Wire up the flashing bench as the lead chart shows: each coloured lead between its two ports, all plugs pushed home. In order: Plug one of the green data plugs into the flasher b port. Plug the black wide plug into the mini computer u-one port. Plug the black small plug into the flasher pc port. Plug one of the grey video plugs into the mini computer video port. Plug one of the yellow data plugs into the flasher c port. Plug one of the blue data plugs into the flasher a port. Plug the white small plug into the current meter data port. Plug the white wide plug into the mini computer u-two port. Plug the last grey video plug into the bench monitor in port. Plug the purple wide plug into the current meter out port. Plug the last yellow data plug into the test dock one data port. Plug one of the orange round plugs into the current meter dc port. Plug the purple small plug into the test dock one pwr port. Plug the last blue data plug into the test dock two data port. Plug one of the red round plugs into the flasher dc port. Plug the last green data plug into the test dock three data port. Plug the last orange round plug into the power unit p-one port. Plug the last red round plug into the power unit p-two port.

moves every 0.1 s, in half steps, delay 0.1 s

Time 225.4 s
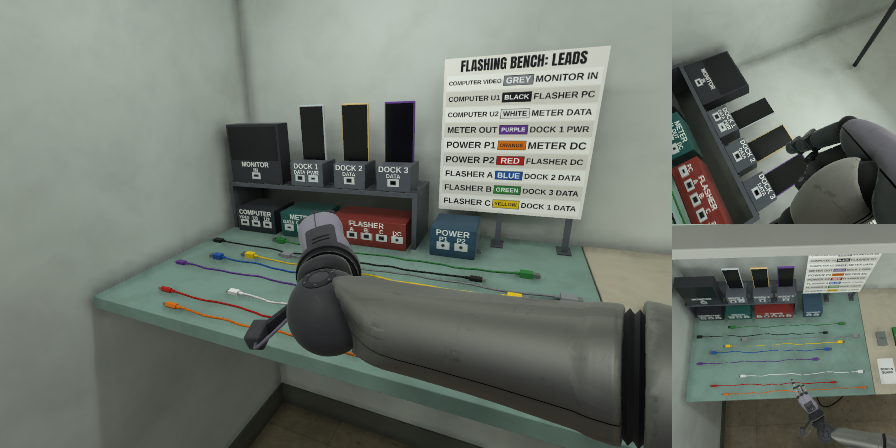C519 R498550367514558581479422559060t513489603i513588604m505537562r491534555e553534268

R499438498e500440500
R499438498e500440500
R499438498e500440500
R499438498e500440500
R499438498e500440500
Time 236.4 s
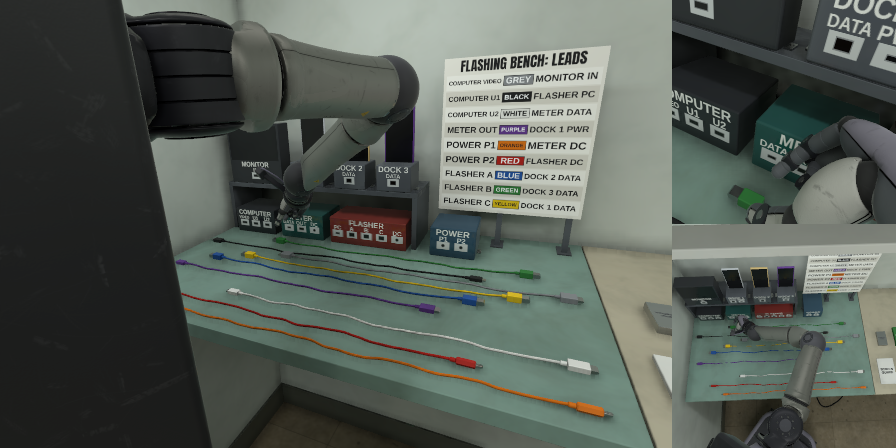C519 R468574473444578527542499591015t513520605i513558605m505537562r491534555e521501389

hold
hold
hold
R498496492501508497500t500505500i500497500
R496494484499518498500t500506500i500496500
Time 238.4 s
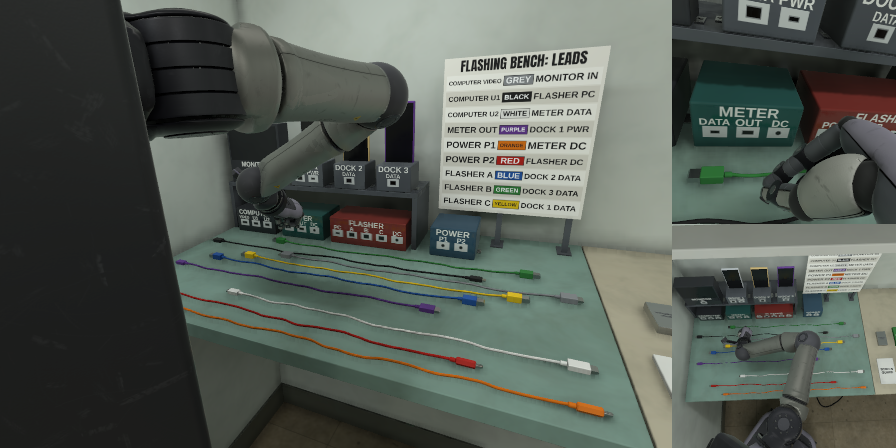C519 R468573461468580550584500554000t511538604i514544605m505537560r491534553e518502392

Rt502503499i501497499m500500497r500500498 B513510500
Rt502503498i501497499r500500498 B526519499
Ri501497499m500500498 B534524499
Rt501503498r500501499 B534524499
B525518500
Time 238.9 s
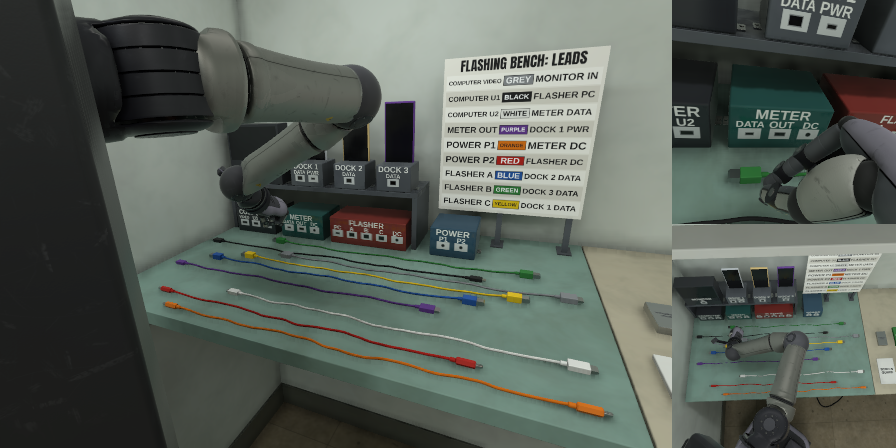C519 R457573467468580550584500554000t512536604i514545606m505537556r491534551e508502397

R505498497500500500500m500500501
hold
hold
hold
hold
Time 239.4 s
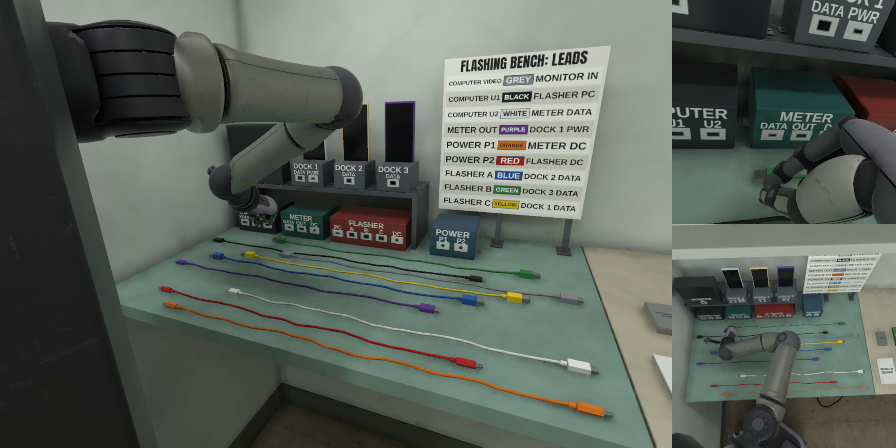C519 R453573470468580550584500554000t512536604i514545605m505537557r491535550e502502401

hold
hold
hold
R503498501500508500500
R505498504499516498500
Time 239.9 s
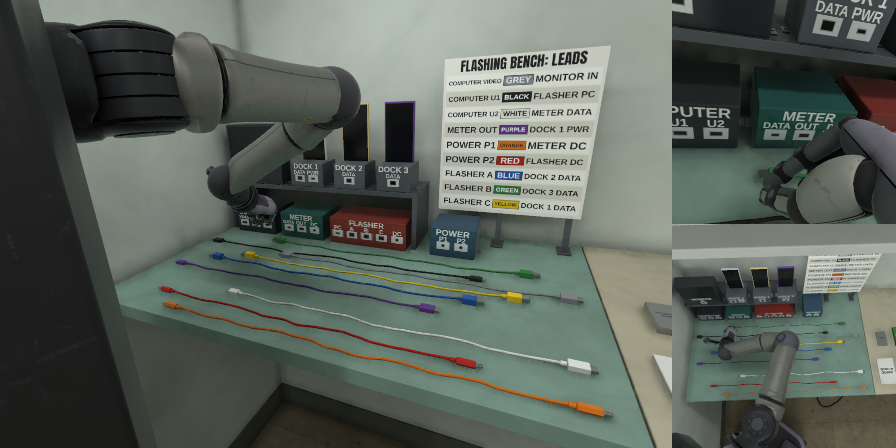C519 R452573470468580550584500554000t512536604i514545605m505537557r491535550e501502401

R509498509497528499500
R513498511497536499500
R515498515497542499500
R517498516496544497500
R517498516496546497500
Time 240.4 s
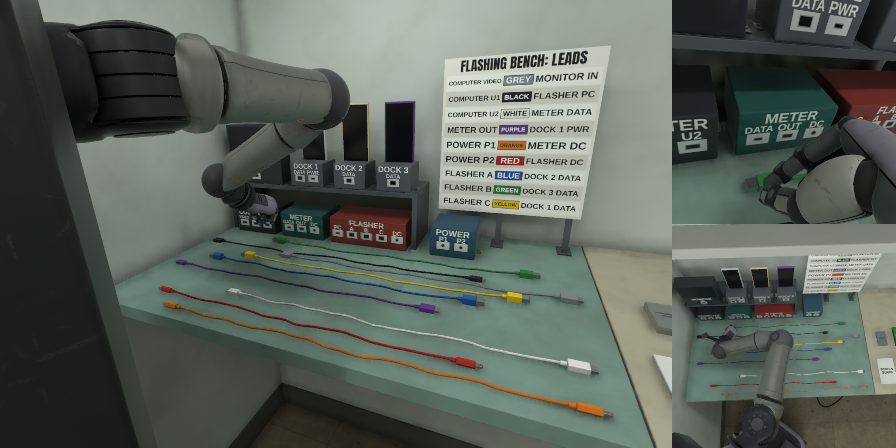C519 R455574472479581554594500535000t512536604i514545605m505537557r491535550e497503404

R517498516496548497500
R517498516497548499500
R516498517496548500500t501503499i501498499
R516498517496546500500
R517496516496546500500
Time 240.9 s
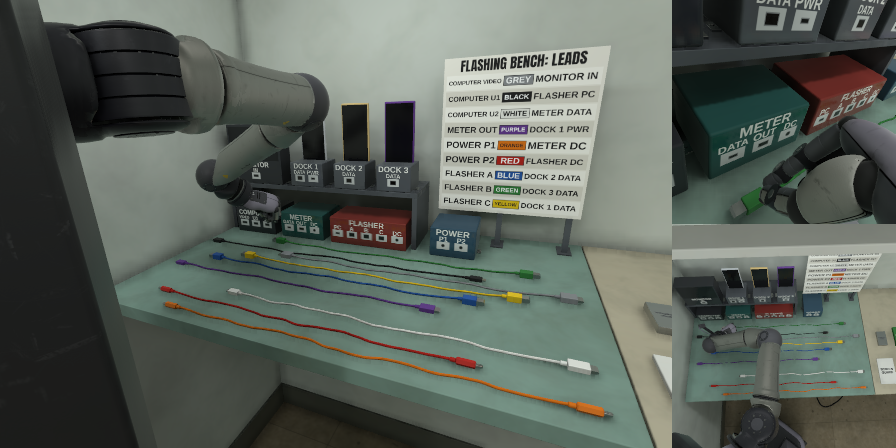C519 R459574476498583556600500503000t512536604i515545605m505537557r491535550e489504410

R518498518496546500500
R518496518496546500500
R516498517497546499500
R515502515497542499500
R513514511498534501500
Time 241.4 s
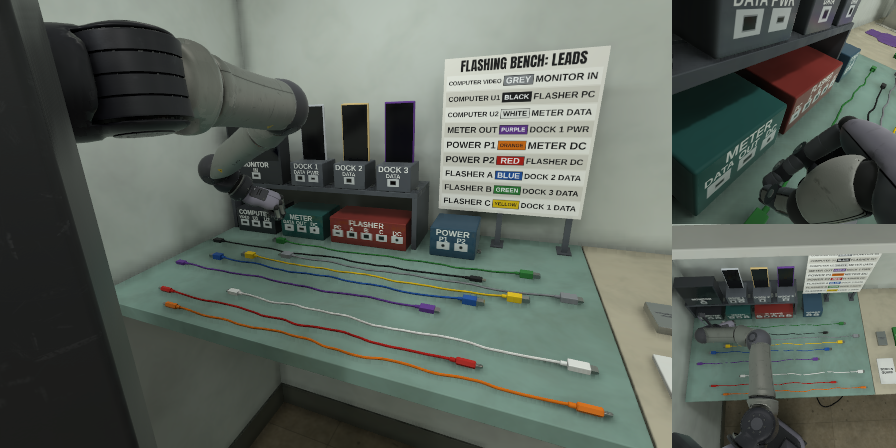C519 R464574480515585551596500471000t512536604i515545605m505537557r491535550e480505415

R509524509498526501500
R506522503
hold
hold
Ri500497499
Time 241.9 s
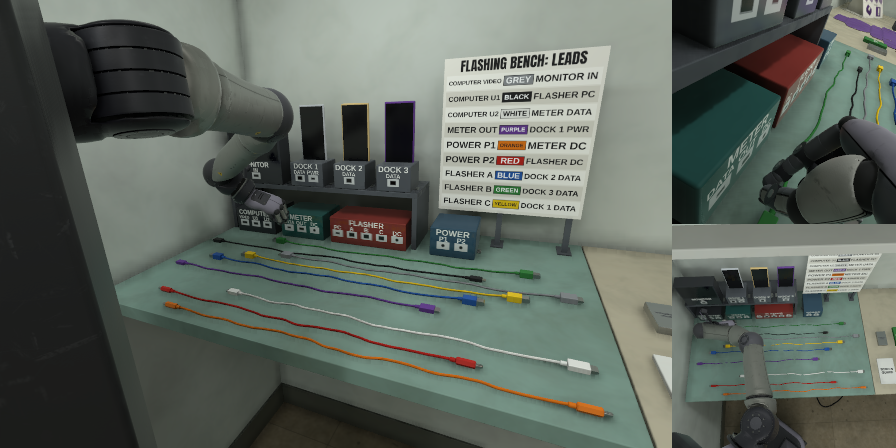C519 R466577481522585547591500458000t512536604i515545605m505537557r491535550e474508417

hold
Rt501504499
R498506501
R500520504
R502536508
R503548510
R501550506e474536498
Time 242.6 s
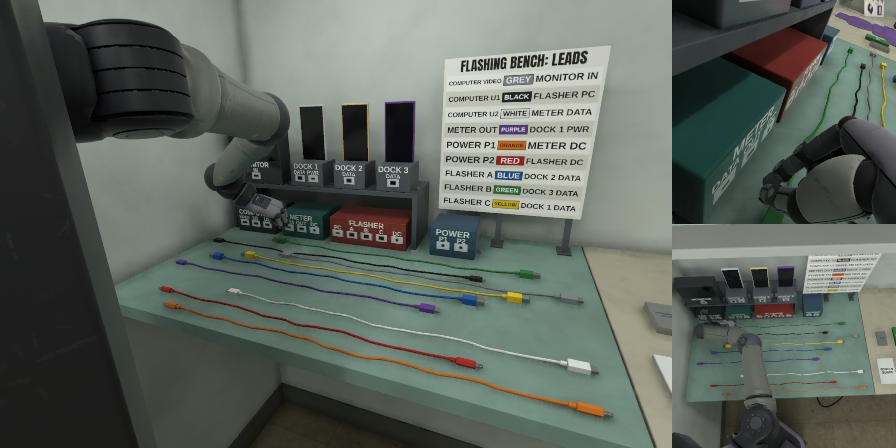C519 R466581482522585547591500458000t512536604i515545605m505537557r491535550e472510417

R499544503
R498530496
R496516488t500503499
R492504484
R490500481
